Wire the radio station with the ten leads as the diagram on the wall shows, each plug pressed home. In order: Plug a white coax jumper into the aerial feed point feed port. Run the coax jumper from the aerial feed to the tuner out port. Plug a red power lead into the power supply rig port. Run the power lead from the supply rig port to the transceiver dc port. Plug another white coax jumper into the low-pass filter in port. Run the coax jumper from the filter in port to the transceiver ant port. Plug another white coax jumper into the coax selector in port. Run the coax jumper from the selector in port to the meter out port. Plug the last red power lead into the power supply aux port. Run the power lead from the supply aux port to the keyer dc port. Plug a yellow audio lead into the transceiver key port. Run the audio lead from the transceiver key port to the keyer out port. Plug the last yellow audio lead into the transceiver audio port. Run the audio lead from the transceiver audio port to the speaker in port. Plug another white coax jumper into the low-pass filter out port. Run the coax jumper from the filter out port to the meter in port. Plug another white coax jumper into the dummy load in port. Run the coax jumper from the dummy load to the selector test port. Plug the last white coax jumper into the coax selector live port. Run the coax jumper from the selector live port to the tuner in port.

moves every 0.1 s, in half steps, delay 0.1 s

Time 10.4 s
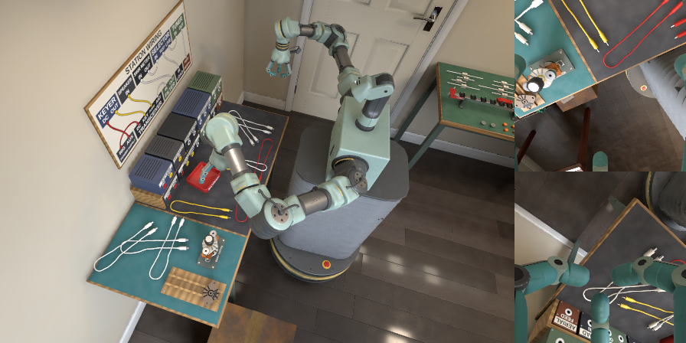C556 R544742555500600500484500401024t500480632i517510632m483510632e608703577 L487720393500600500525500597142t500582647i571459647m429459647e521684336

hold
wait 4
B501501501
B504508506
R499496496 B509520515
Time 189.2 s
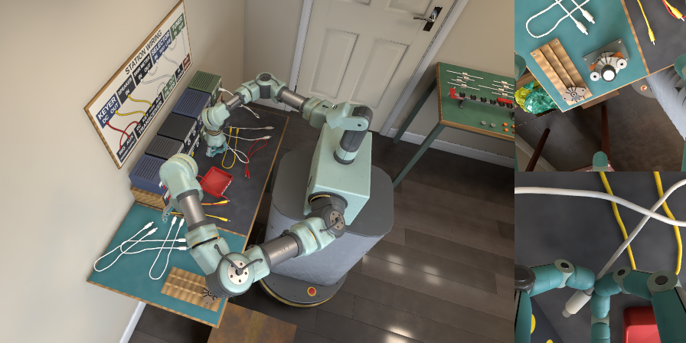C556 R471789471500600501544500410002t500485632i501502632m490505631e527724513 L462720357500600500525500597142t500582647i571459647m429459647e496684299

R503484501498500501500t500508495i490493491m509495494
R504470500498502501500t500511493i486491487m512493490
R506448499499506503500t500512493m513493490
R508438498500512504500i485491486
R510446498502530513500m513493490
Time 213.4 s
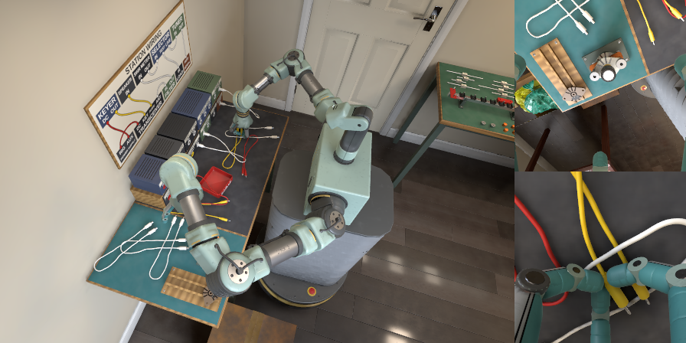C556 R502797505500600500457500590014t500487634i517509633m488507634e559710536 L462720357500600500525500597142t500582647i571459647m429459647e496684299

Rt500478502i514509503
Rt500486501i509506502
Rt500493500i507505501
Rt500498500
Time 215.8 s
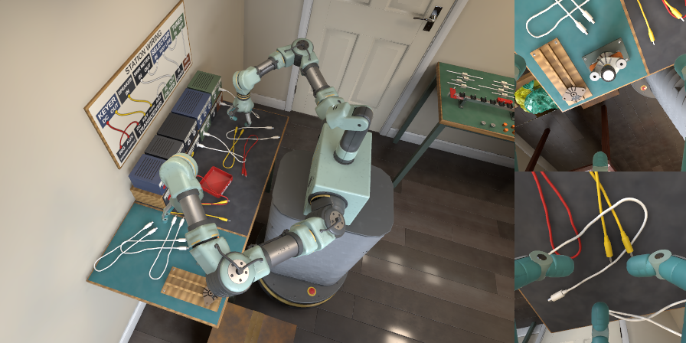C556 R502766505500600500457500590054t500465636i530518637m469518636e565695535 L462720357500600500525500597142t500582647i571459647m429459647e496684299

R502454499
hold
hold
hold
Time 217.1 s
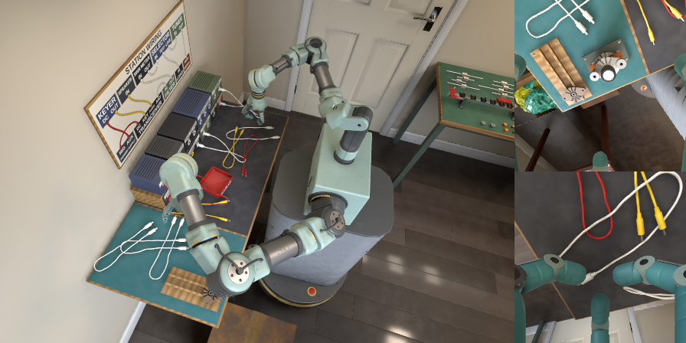C556 R523768503499600500461500592026t500478633i518510632m482510633e584700541 L462720357500600500525500597142t500582647i571459647m429459647e496684299

R591528490500506500500t500499500i499499500m501499500e569552510
R563518492t500500499i497498499m504498499e549532506
R535510495t500499501i500500501m500500501
Rt500503500i497499499m503499499
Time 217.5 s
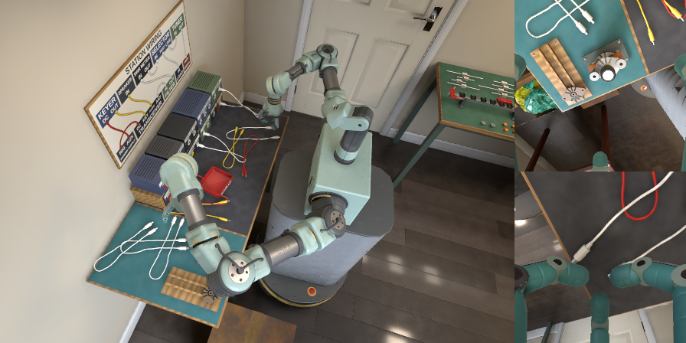C556 R538773502499600500464499593021t500480631i515509631m485509631e595708542 L462720357500600500525500597142t500582647i571459647m429459647e496684299

Rt500500501i502501501m498501501
hold
hold
hold
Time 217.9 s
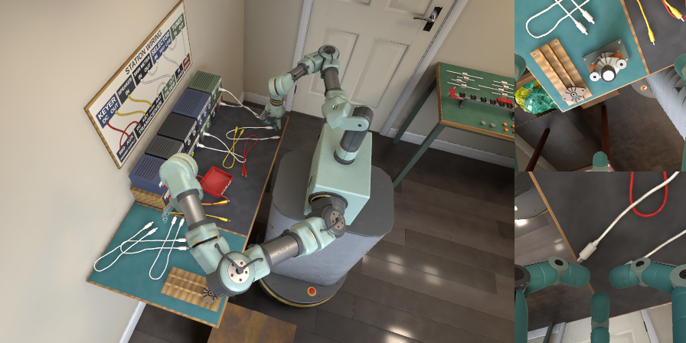C556 R538774502499600500464500593023t500480632i517510632m483509632e596708542 L462720357500600500525500597142t500582647i571459647m429459647e496684299

R503508501
R504524500500502500500
R504550500
R504570500499502498500
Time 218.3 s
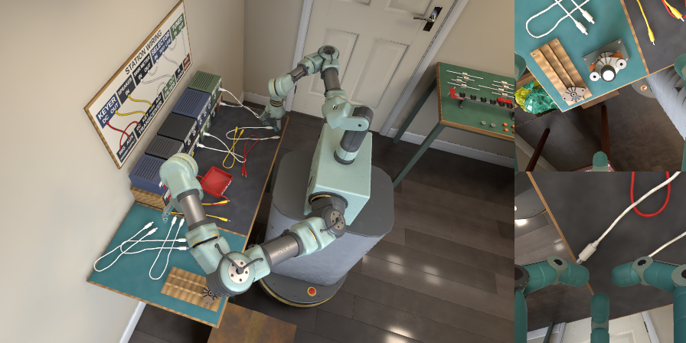C556 R539779502500600500465500594023t500480632i517510632m483510632e595709543 L462720357500600500525500597142t500582647i571459647m429459647e496684299

R504580500e480530500
R504578500
R504566498
R504552498
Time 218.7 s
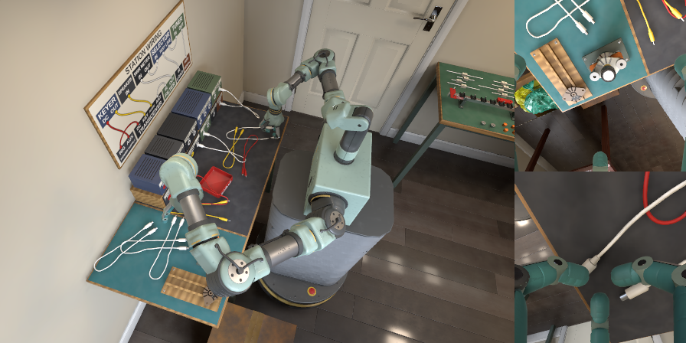C556 R539792502501600500465500594024t500480632i517510632m483510632e593714543 L462720357500600500525500597142t500582647i571459647m429459647e496684299

R502538499
R502530499
R502520499
R502512499e494510501
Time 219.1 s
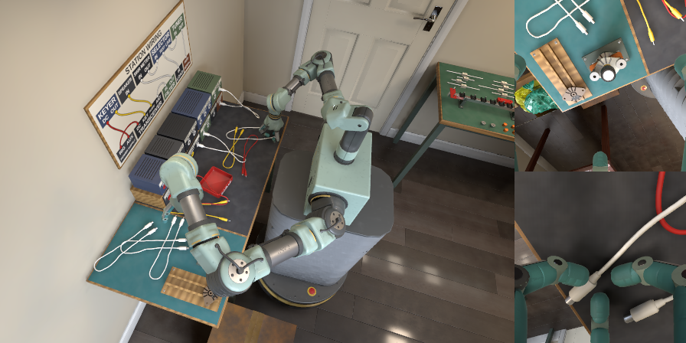C556 R539798502501600500465500594024t500480632i517510632m483510632e592715543 L462720357500600500525500597142t500582647i571459647m429459647e496684299

Re496510502
R502502499500502500500
hold
hold
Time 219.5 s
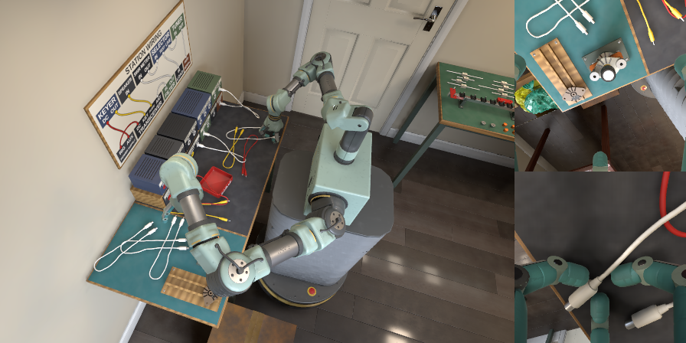C556 R539798502500600500465500594023t500480632i517510632m483510632e592717543 L462720357500600500525500597142t500582647i571459647m429459647e496684300

Ri500500501
Rt500500501m500501501
Rt500505501i496498501m504498501
hold
R502500499t500505500i496498500m504498500
Rt500504500i496498500m505497500
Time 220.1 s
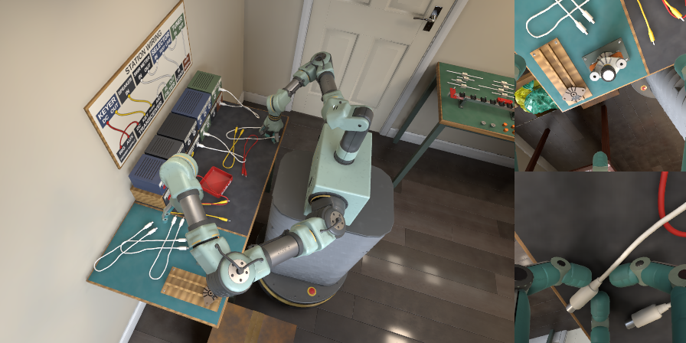C556 R539798502500600500466500594016t500484633i514508633m486508633e592717543 L462720357500600500525500597142t500582647i571459647m429459647e496684299

Rt500499500i496497500m500499500
R502500499i496497500
Ri495497500m499500500
Ri495497500
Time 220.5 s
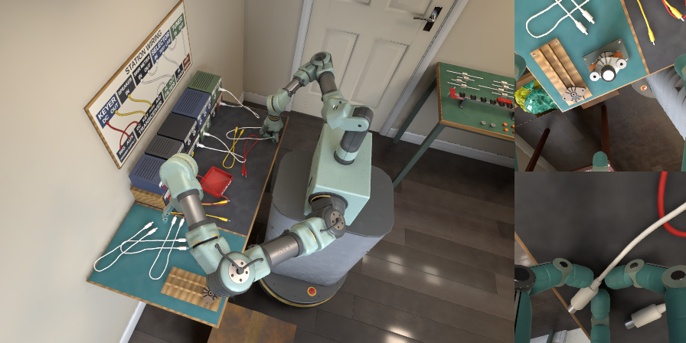C556 R539798502500600500466500594013t500483633i510506633m486508633e592717543 L462720357500600500525500597142t500582647i571459647m429459647e496684299

Ri495498500
Ri495498500
Ri496497500
Ri496497500
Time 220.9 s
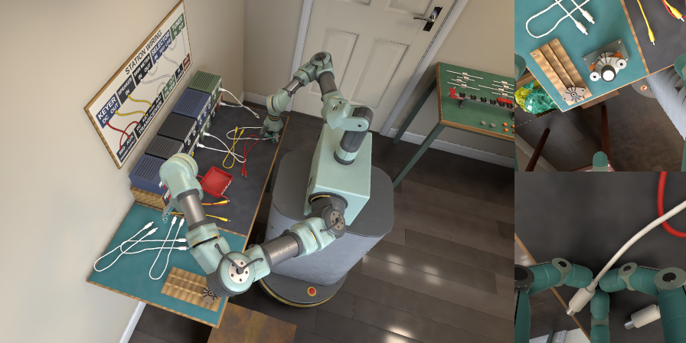C556 R539798502500600500466500594010t500483633i505504633m486508633e592717543 L462720357500600500525500597142t500582647i571459647m429459647e496684299

Ri496497500
Rt500503499i498498498m503499498
Rt500507497i494496494m508495495
Rt500511494i490494489m513493491
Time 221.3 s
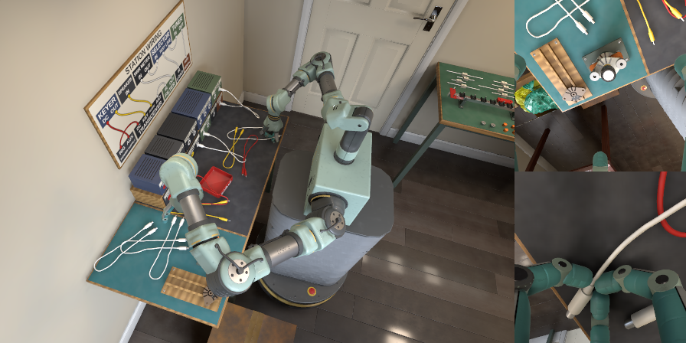C556 R539798502500600500466500594004t500485632i502502632m489507631e592717543 L462720357500600500525500597142t500582647i571459647m429459647e496684299

R502496499t500509495i490494491m510494493
R502490499t500506497i492495494m507496496
R502478499
R502468499t500506497
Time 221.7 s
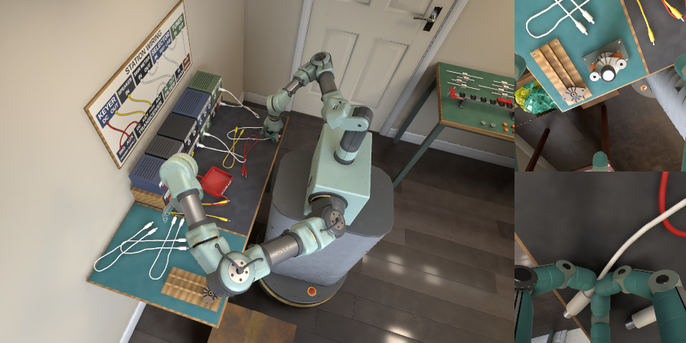C556 R539798502501600500466500594001t500487631i502502631m491505630e592717543 L462720357500600500525500597142t500582647i571459647m429459647e496684299

R502458499i491494493
R501452497
R501456497t500507496
hold
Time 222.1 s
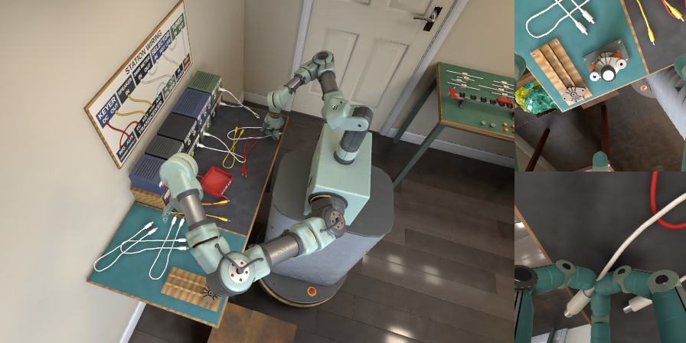C556 R539790502500600500466500594001t500487632i502502632m491505631e594715543 L462720357500600500525500597142t500582647i571459647m429459647e496684299

hold
R502496499
hold
hold
R502488499t500510494i487492489m511493492
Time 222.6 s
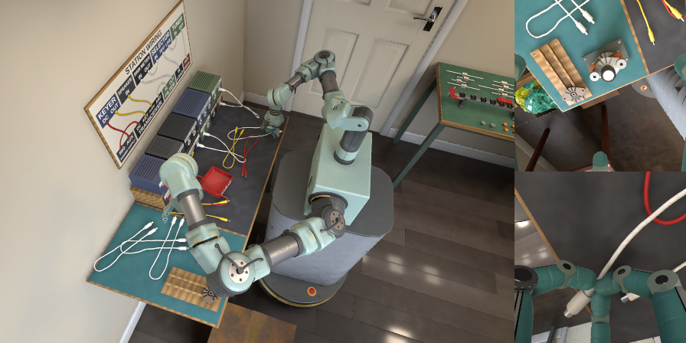C556 R539789502501600500466500594001t500487632i502502632m491505631e594714543 L462720357500600500525500597142t500582647i571459647m429459647e496684299

R502476499t500511492i485491486m513492489
R500456500501496502500t500511493
R500438500502490504500t500511493i485491486
R496420500503476505500m513492489
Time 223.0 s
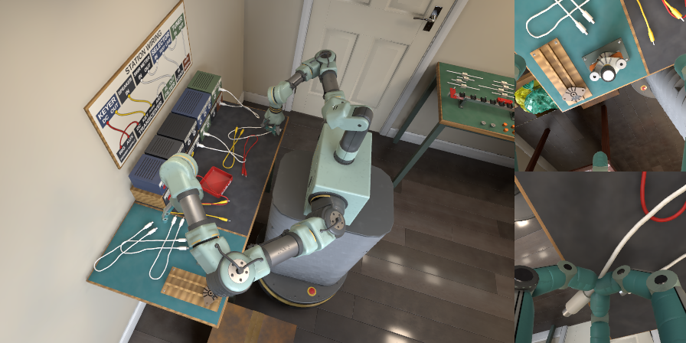C556 R539782502499600500462499593000t500488631i501501632m491505631e596713543 L462720357500600500525500597142t500582647i571459647m429459647e496684299

R492408502505462506500
R486404502511442508500
R484406503514426511500
R480408505519412511500t500512492i484490485m515492488
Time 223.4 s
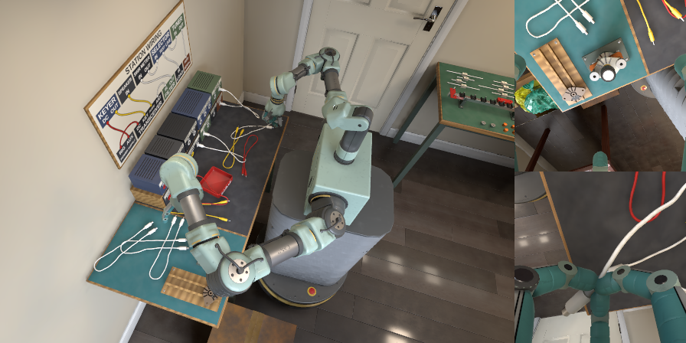C556 R537768503494600504438493578000t500488631i501501632m491505631e596710543 L462720357500600500525500597142t500582647i571459647m429459647e496684299

R478410506521406512500t500511493i485491486m514492489
R478412506525404510500
R478414506528404507500
R478412506531406505500
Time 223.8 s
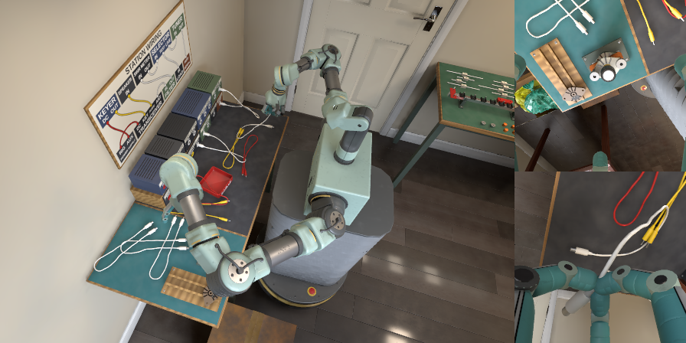C556 R532751505482598512405479524000t500488631i501501632m491505631e596706542 L462720357500600500525500597142t500582647i571459647m429459647e496684299

R477412507533406504500e487464495
R478412506535406503500
R479412508538408502500
R483408510540412501500t500513491i483490483m516491487
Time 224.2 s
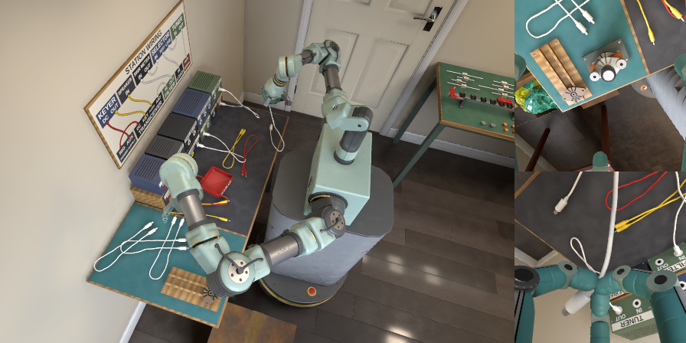C556 R528738506472594519406478473000t500488631i501501632m491505631e594700541 L462720357500600500525500597142t500582647i571459647m429459647e496684300

R486402513543418502500t500512492i484490485m515492488
R493390519545430505500t500511493i485491486m514492489
R501378526545442510500
R512364534544454514500i484491486
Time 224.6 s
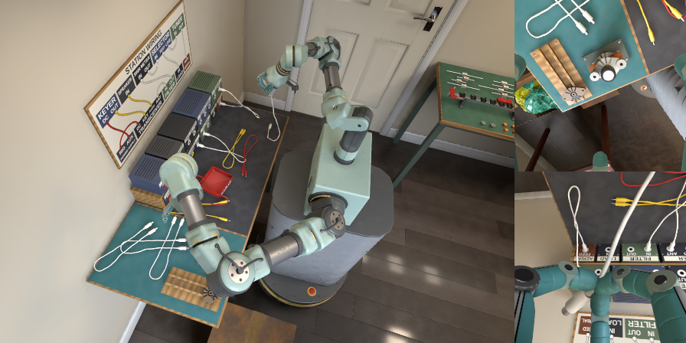C556 R526720510460587527428488432000t500489632i501501632m492505631e594695540 L462720357500600500525500597142t500582647i571459647m429459647e496684300

R520354542544464519500
R522346543543470522500
R521346541542476522500t500513491i482490483m516491486e524466489
R511348528539480521500t500515489i481489480m518490484e511456486
